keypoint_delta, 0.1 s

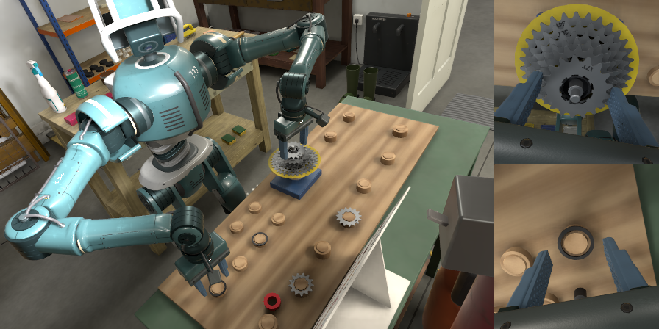R -201 715 428, 2 100 0, -74 1 -67, 56. L 31 625 775, -7 99 8, -74 0 -67, 72. Base. Camera 774, -11 65 75, 99 17 0

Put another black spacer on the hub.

R501515501500501499500500499 L500504500503500506495500498 B500500500
